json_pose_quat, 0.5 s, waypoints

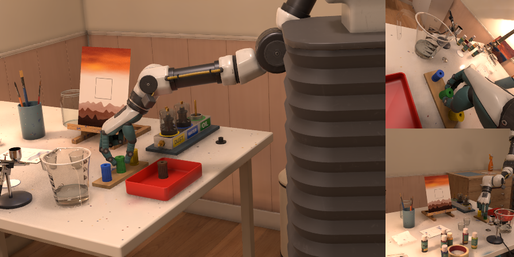R 558 -195 775, 0 0 -100, 99 17 0, 17, tips 16 30 124, 23 62 125, 6 62 126, -10 40 62, -21 40 56. Base. Camera 205 1306 1338, 10 -95 -31, -99 -9 -6
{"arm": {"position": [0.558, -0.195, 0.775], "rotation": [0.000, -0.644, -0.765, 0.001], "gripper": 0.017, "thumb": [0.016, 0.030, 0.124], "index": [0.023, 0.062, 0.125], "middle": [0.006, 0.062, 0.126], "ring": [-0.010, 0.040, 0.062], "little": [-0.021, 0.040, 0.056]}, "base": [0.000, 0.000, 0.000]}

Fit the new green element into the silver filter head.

{"arm": {"position": [0.558, -0.197, 0.802], "rotation": [0.001, -0.651, -0.759, 0.001], "gripper": 0.002, "thumb": [0.016, 0.045, 0.120], "index": [0.023, 0.057, 0.123], "middle": [0.006, 0.054, 0.123], "ring": [-0.010, 0.041, 0.058], "little": [-0.021, 0.041, 0.051]}}
